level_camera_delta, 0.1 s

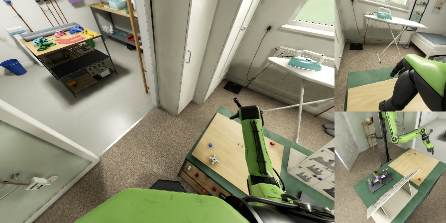R 436 572 393, -9 94 33, 97 0 26, 45, tips 15 6 124, 16 88 126, 6 44 74, -10 40 66. Base. Camera 734, 0 80 60, 100 0 0

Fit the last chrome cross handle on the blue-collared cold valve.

R481512475491490497485t500513500i500489500m500500500r500501500 B500500500
